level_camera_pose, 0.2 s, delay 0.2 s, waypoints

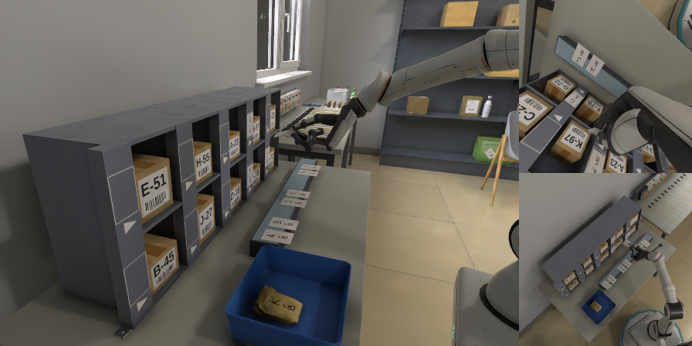R 130 242 1022, -94 6 32, 6 100 -1, 1, tips 21 55 176, 34 77 178, 9 78 178, -14 57 91, -30 55 82. Base. Camera 485, 0 36 93, 100 -1 0
R533561506406506532506600499001t500500500i500500500m500500500r500500500l500500500 B500500500

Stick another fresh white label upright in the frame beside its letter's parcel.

R534548526406496533497600503000t500499500l501500501
